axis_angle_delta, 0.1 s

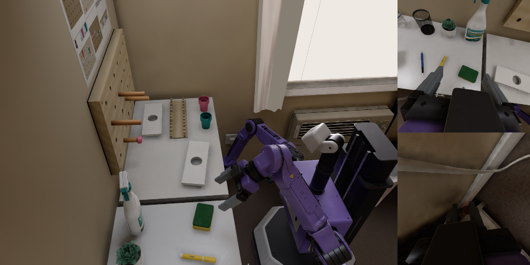R 396 -643 146, 32 -55 -77, -55 56 -62, 27. L 490 186 953, 71 0 -70, 0 -100 0, 94. Base. Camera 586 750 1723, -4 -74 -67, -100 6 -2

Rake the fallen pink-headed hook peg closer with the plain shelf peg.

right position: 0.2 0.1 0.0; rotation: 0.28 0.86 -0.43 1.1; gripper: 0.0
left position: 0.1 -0.1 0.0; rotation: 0.82 0.58 0.04 0.1
base: 0.0 0.0 0.0
